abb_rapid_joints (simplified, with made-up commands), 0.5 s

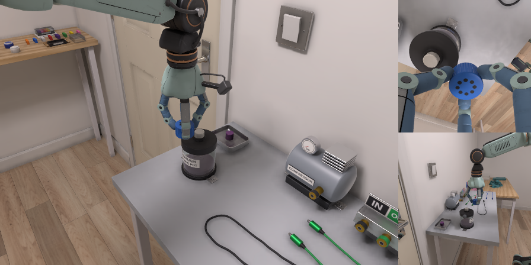R joints -23 10 90 -5 70 -167, 433 171 166, 0 -1 -100, -98 -19 0, 34, tips 0 -24 145, 23 13 145, -21 12 145. Torso joints 166. Base. Camera 227 -345 540, 35 74 -57, 91 -42 0
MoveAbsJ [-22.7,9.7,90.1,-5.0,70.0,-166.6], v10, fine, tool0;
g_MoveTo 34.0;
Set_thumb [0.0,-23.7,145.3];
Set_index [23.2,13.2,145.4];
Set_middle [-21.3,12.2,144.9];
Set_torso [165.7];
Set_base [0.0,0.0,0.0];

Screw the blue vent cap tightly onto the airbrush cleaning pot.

MoveAbsJ [-23.7,18.4,77.2,-4.9,74.0,-167.6], v150, fine, tool0;
g_MoveTo 19.5;
Set_thumb [0.0,-1.7,134.2];
Set_index [-5.8,-4.8,127.4];
Set_middle [4.7,-2.8,128.9];
